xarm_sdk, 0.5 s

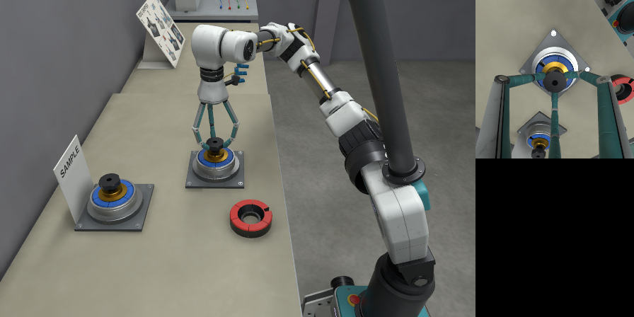R 565 -216 102, 0 0 -100, -25 97 0, 44, tips 0 -28 198, 25 14 198, -24 14 198. Base. Camera 484 613 693, 2 -79 -62, -100 -2 0
arm.set_servo_cartesian([565.2, -216.2, 102.4, -180.0, 0.0, -165.8])
arm.set_gripper_position(212)
arm.move_thumb(0.0, -28.2, 198.0)
arm.move_index(25.0, 14.0, 198.3)
arm.move_middle(-24.1, 14.0, 198.4)
base.move(0.0, 0.0, 0.0)

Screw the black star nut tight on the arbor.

arm.set_servo_cartesian([564.8, -215.4, 102.8, -180.0, 0.0, -236.6])
arm.set_gripper_position(139)
arm.move_thumb(0.0, -1.0, 189.5)
arm.move_index(-11.2, -2.8, 184.2)
arm.move_middle(10.2, -7.2, 183.3)
base.move(-0.1, 0.1, 0.0)
